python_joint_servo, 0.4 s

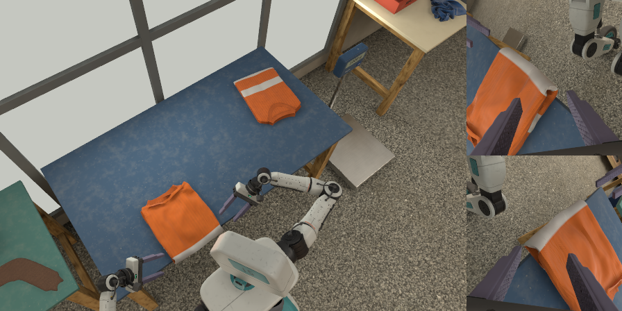R joints 47 76 -48 122 -60 64 -103, 358 -158 95, 0 74 -67, 67 50 55, 70. L joints 35 78 -34 115 -56 74 -114, 360 210 95, -5 -74 -67, -64 54 -55, 70. Torso joints 272. Base. Camera -83 217 1684, 37 -32 -87, -62 -79 3
right.servo_j([0.824, 1.321, -0.840, 2.136, -1.055, 1.115, -1.791])
right.gripper.move(0.070)
left.servo_j([0.618, 1.354, -0.600, 2.009, -0.971, 1.287, -1.982])
left.gripper.move(0.070)
torso.move(0.272)
base.move(0.000, 0.000, 0.000)

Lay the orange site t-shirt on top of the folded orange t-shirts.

right.servo_j([0.757, 1.344, -0.821, 2.143, -1.034, 1.062, -2.059])
right.gripper.move(0.075)
left.servo_j([0.531, 1.397, -0.574, 2.023, -0.925, 1.216, -2.262])
left.gripper.move(0.073)
